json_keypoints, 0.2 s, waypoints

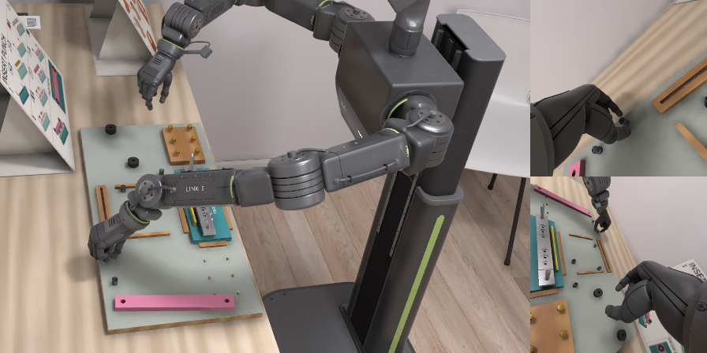R 535 -201 173, 0 0 -100, 77 64 0, 17, tips 13 19 104, 13 60 105, 5 37 62, -8 34 56, -18 33 50. L 688 143 33, 0 0 -100, -100 1 0, 11, tips 13 -23 104, 13 -56 105, 5 -37 62, -8 -34 56, -18 -33 50. Base. Camera 827 1305 1208, -29 -73 -62, -96 26 14
{"right": {"points": [534.8, -201.6, 293.1, 520.5, -213.1, 173.1, 549.0, -189.6, 173.1], "thumb": [12.6, 18.7, 104.0], "index": [12.6, 59.9, 104.9], "middle": [5.2, 36.7, 62.3], "ring": [-8.5, 33.9, 55.6], "little": [-18.3, 32.7, 50.1]}, "left": {"points": [687.9, 143.8, 152.8, 672.9, 143.4, 32.8, 703.9, 143.2, 32.9], "thumb": [12.7, -22.6, 104.3], "index": [12.6, -55.9, 105.0], "middle": [5.1, -36.5, 62.2], "ring": [-8.2, -33.7, 55.6], "little": [-18.1, -32.7, 50.3]}, "base": [0.0, 0.0, 0.000]}

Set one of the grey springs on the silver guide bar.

{"right": {"points": [534.8, -201.1, 293.2, 520.2, -212.9, 173.2, 549.3, -188.9, 173.3], "thumb": [12.4, 18.1, 104.0], "index": [12.5, 60.6, 104.9], "middle": [5.2, 36.7, 62.4], "ring": [-8.5, 34.0, 55.8], "little": [-18.2, 32.7, 50.3]}, "left": {"points": [687.7, 144.2, 152.9, 673.0, 143.8, 32.9, 703.4, 143.6, 33.0], "thumb": [12.8, -24.7, 104.3], "index": [12.5, -55.1, 105.0], "middle": [5.0, -36.4, 61.4], "little": [-18.0, -32.7, 50.4]}}
